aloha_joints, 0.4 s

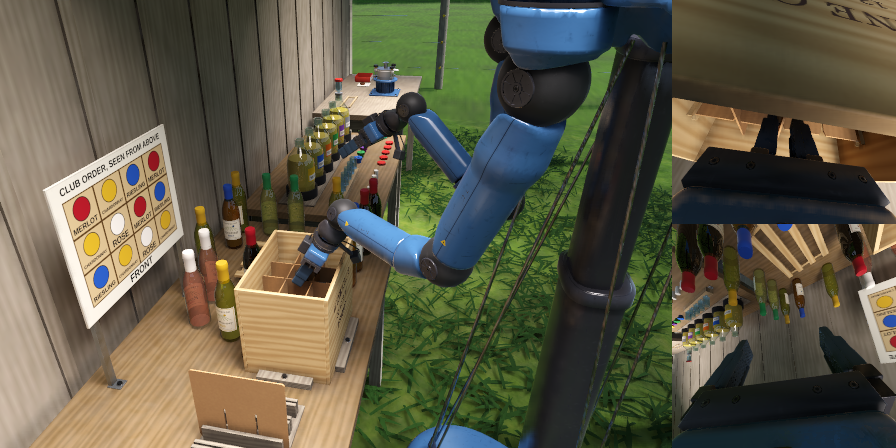R joints 26 -11 142 0 -80 0, 443 -392 454, 70 -34 -63, 44 90 0, 94. L joints -42 15 76 -21 -67 46, 527 -84 207, 51 -1 -86, 0 100 -1, 20. Torso joints 831. Base. Camera 200 920 922, 20 -86 -47, -98 -22 -2
[-0.729, 0.258, 1.319, -0.370, -1.174, 0.807, 0.21, 0.452, -0.194, 2.484, -0.003, -1.396, 0.001, 1.00, 0.831, 0.000, 0.000, 0.000]

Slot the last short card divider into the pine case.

[-0.681, 0.206, 1.512, -0.333, -1.290, 0.708, 0.26, 0.449, -0.195, 2.486, -0.005, -1.397, 0.002, 1.00, 0.831, 0.000, 0.000, 0.000]
